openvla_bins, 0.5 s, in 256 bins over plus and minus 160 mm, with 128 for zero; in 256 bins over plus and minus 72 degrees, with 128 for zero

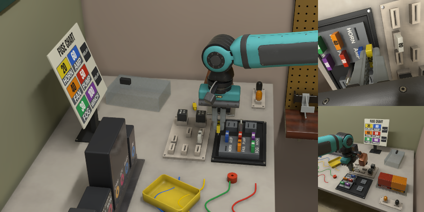R 171 54 1423, 4 86 51, -98 -6 18, 8. Base. Camera 864, -4 -86 -51

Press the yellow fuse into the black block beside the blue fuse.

135 147 128 128 128 128 0 128 128 128
